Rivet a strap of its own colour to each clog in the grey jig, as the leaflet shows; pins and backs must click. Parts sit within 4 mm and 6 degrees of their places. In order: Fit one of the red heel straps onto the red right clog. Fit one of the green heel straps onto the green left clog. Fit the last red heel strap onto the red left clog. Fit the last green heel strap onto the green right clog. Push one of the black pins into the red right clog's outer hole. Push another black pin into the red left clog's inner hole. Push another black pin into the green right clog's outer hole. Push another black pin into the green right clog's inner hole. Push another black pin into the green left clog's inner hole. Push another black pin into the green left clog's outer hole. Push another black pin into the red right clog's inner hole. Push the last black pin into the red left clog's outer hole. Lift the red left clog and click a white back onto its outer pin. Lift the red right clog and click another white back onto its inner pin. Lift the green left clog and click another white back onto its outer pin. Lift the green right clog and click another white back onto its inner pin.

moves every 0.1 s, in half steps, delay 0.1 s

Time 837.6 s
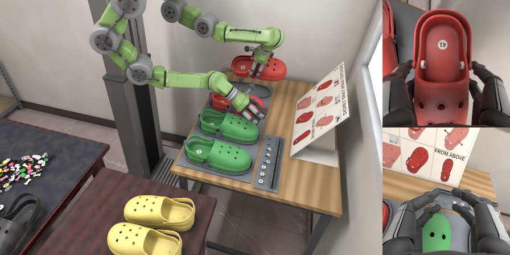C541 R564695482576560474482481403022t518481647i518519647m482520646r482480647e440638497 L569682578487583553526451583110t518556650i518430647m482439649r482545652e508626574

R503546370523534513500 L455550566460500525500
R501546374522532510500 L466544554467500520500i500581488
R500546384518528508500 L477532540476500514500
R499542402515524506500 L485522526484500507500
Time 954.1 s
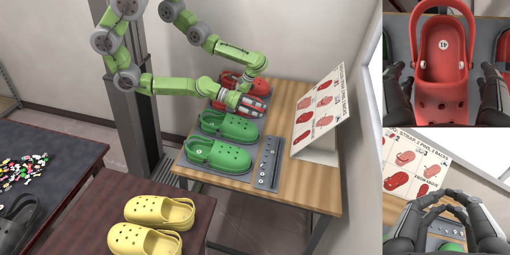C541 R559673472591520463475454415000t518491646i518504646m482506646r482493646e427647497 L544715548467593514534497594126t519576646i518415640m482423645r482576645e500637576

Li500505503
Li500505503
Li500505503
hold
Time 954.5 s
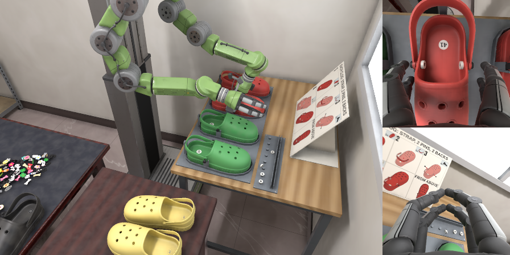C541 R559673472591520463475454415000t518491646i518504646m482506646r482493646e427647497 L544715548467593514534497594126t519575646i518421643m482424645r482576645e500637576

Li500502502
L500500500
hold
hold
L497490501
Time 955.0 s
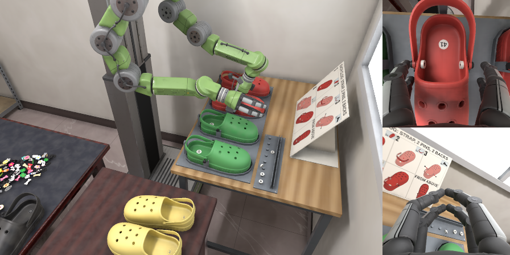C541 R559673472591520463475454415000t518491646i518504646m482506646r482493646e427647497 L544715548467593514534497594126t519575646i518423645m482424645r482576645e500637576

L497482501
L497474501
L499468502
L501462503
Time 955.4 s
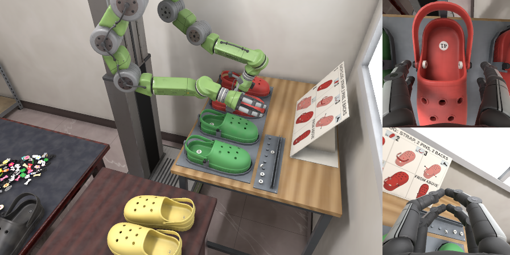C541 R559673472591520463475454415000t518491646i518504646m482506646r482493646e427647497 L544712548467593514534497594126t519575646i518424646m482424645r482576645e499636576

L504456505
L516448512500500500500
L528444523501498498500
L540446527
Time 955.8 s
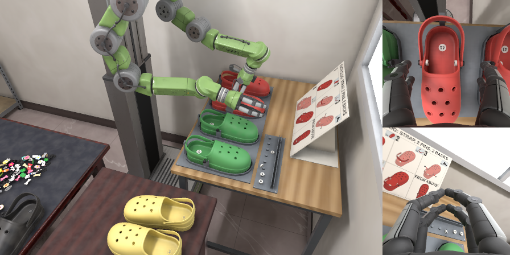C541 R559673472591520463475454415000t518491646i518504646m482506646r482493646e427647497 L546703549467593514534498594126t519575646i518424646m482424645r482576645e499632577

L543454529501498498500
L539466525501498498500
L528478519
Rm500497498 L515488511
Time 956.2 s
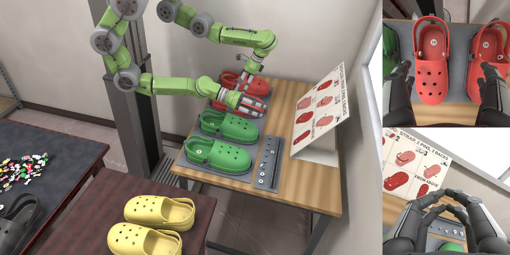C541 R559673472591520463475454415000t518491646i518504646m482506646r482493646e427647497 L554693555468594514532497595126t519575646i518424646m482424645r482576645e504627577

hold
L497498501501500498500
hold
B501499500
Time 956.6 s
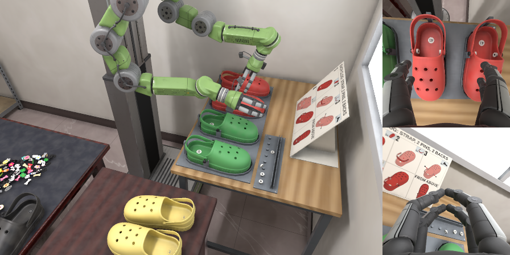C541 R559673472591520463475454415000t518491646i518504646m482506646r482493646e427647497 L556692556469594514532496595126t519575646i518424646m482424645r482576645e505626577

B508495500
B519487500
B528481501
B527482501
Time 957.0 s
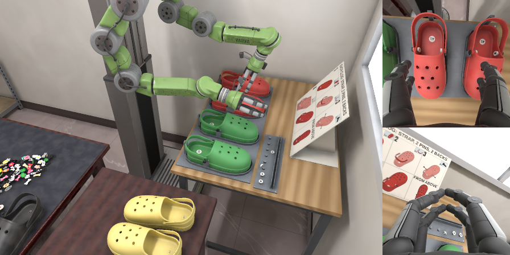C541 R561672470591519462475453415000t518491646i518504646m482506646r482493646e429647494 L558691554469594514532497595126t519575646i518424646m482424645r482576645e508626574

B516489500
Rm500496499 L500500500
hold
hold
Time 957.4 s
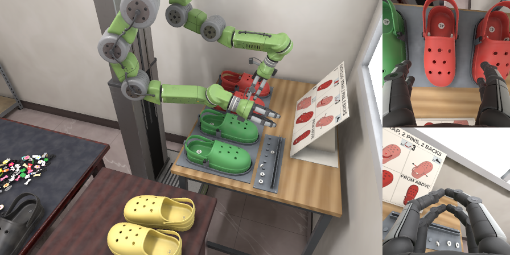C541 R569675458590521463475455414000t518491646i518504646m482506646r482493646e434647486 L566693543468594515532495595126t519575646i518424646m482424645r482576645e513626566

hold
hold
hold
hold
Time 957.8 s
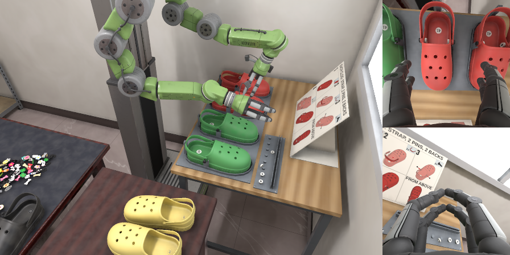C541 R566672463591520463475453415000t518491646i518504646m482506646r482493646e434647487 L563691547469594514532496595126t519575646i518424646m482424645r482576645e513626567

hold
hold
R494520515505504512500
R499548522511508525500t500501500i500499499m500499499r500501499
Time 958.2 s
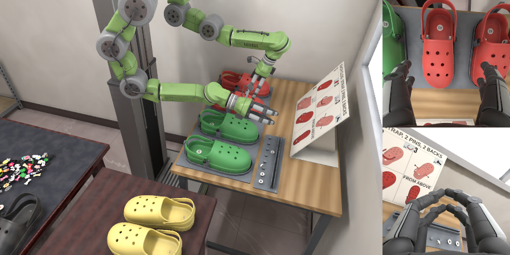C541 R567673461591520463475454415000t518491646i518504646m482506646r482493646e434647486 L564692545469594515532496595126t519575646i518424646m482424645r482576645e513626567

R506566522518512533500t500496500i500506500m500506500r500495500
R510576519523516541500t500491501i500513501m500512501r500489501
R512578519527518546500t500491501i500514501m500512501r500489501
R514572515530520548500i500510501
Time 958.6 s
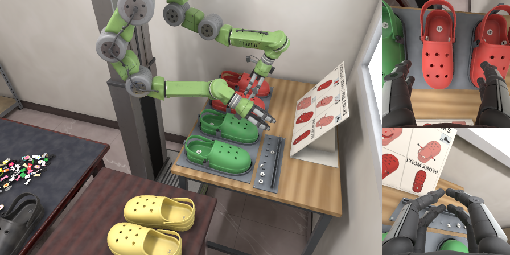C541 R568687465580544459478458412005t518488646i518508646m482510646r482489646e442645486 L564692546469594514532496595126t519575646i518424646m482424645r482576645e513626567

R515562511532520549500t500498500r500497500
R515552506536520549500m500501500
R515546502537520547500
R514540499538518545500
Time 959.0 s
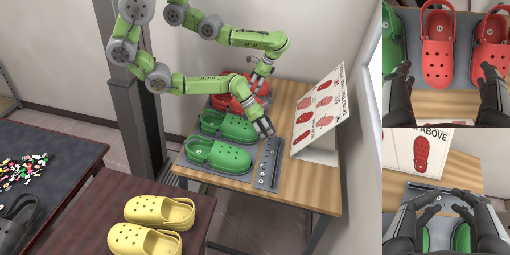C541 R570702467552577463476471407020t518482647i518518647m482518647r482482647e461642487 L564692546469594514532496595126t519575646i518424646m482424645r482576645e513626567

R511536497540516546500t500501500i500499500m500499500r500501500
R507530495539514544500
R503524495535512539500
R499518497529510533500
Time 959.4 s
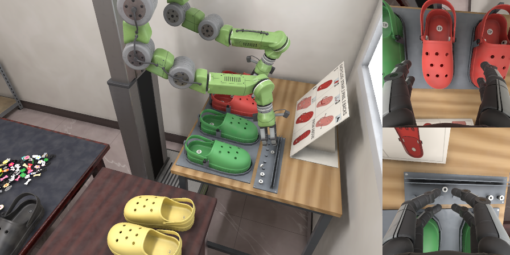C541 R572711467520597483472489405019t518483647i518518647m482518647r482482647e484635484 L564692546469594514532496595126t519575646i518424646m482424645r482576645e513626567

R497512498521506524500
R497506498513504514500
R496502500506502506500
R497498501
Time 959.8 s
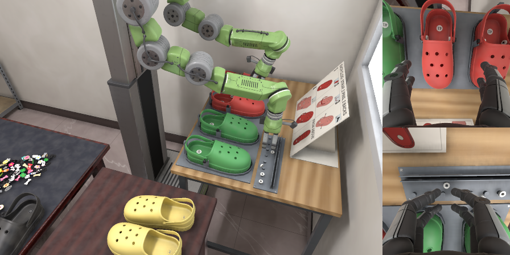C541 R572715467501600498468499405019t518483647i518517647m482518647r482483647e498628479 L564692546469594514532496595126t519575646i518424646m482424645r482576645e512626567

hold
R497498501500500500500
R498500499
R501508498
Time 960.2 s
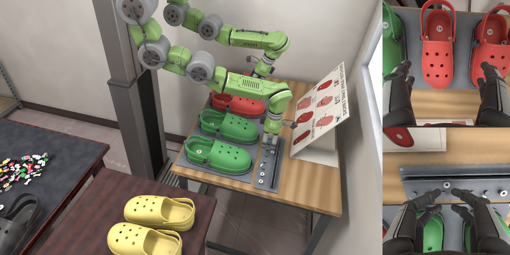C541 R572715467500600499467500405019t518483647i518517647m482518647r482483647e499628479 L564692546469594514532496595126t519575646i518424646m482424645r482576645e512626567

R501518498
R499522497
R499524497
R499522497
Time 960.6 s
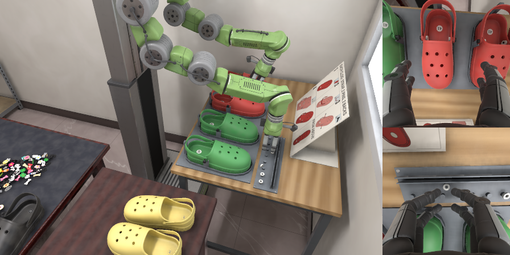C541 R572718467500600500467499405019t518483647i518517647m482518647r482483647e500629478 L564692546469594514532496595126t519575646i518424646m482424645r482576645e512626567

R498516499500500500500
R499510502
R499506502
hold
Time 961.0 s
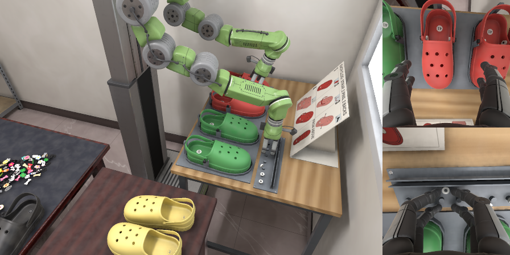C541 R573722467499600500467499405019t518483647i518517647m482518647r482483647e502629478 L564692546469594514532496595126t519575646i518424646m482424645r482576645e512626567

hold
Rt500503500i500496500m500497500r500503500
Rt500505500i500494500m500495500r500505500
Rt500505500i500494500m500495500r500505500
Rt500505500i500494500m500494500r500505500
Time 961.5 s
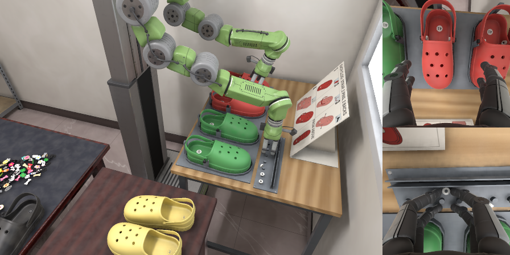C541 R573723467500600500467499405014t518485647i518515647m482516647r482485647e503629478 L564692546469594514532496595126t519575646i518424646m482424645r482576645e512626567

Rt500505500i500493500m500494500r500505500
Rt500500499i500499499m500494500r500505500
Rt500499500m500494500r500505500
Rm500495500r500506500
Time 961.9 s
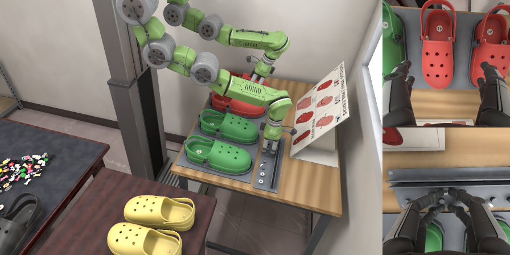C541 R573722467500600500467499405005t518490647i518511648m482509647r482490647e502629478 L564692546469594514532496595126t519575646i518424646m482424645r482576645e513626567

Rt500504499i500492498m500496498r500504498
Rt500508497i500488496m500493495r500507495
hold
R496498500r500507497
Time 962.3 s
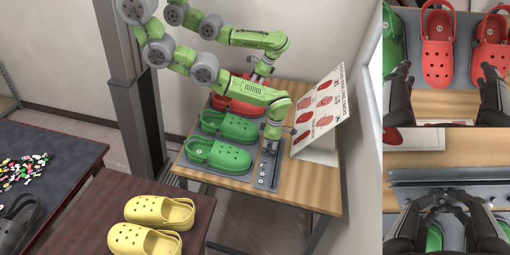C541 R573722467500600500467500405001t518491646i518507646m482506646r482493646e502629478 L564692546469594514532496595126t519575646i518424646m482424645r482576645e513626567

R497494501r500506498
R497488501t500504498i500493497m500495498r500505498
R497486501t500503499i500495498m500497499r500503499
R498486499
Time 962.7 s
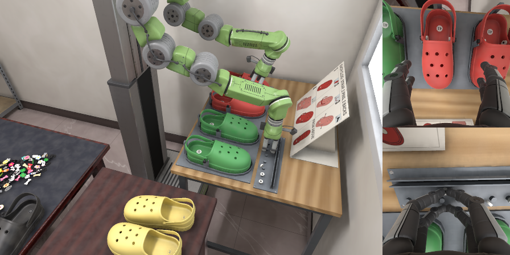C541 R572721467499600500467499405000t518491646i518507646m482506645r482494646e502629478 L564692546469594514532496595126t519575646i518424646m482424645r482576645e513626567

R498488499
hold
hold
hold
